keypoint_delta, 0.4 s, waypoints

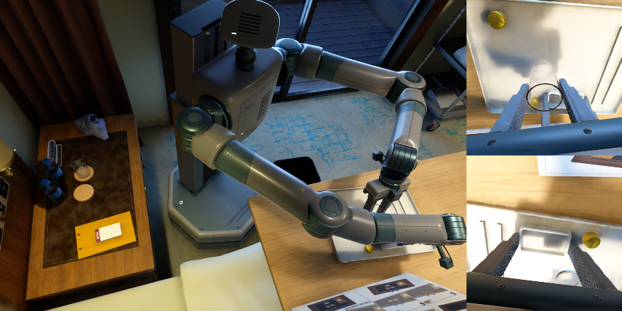R 627 967 331, -3 98 21, -99 0 -14, 89. L 556 915 400, 9 97 -24, 94 0 33, 56. Base. Camera 1769, 7 83 55, 100 -9 0

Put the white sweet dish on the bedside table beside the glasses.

R472450506498500492510500510 L473450567487500486497500508 B500500500
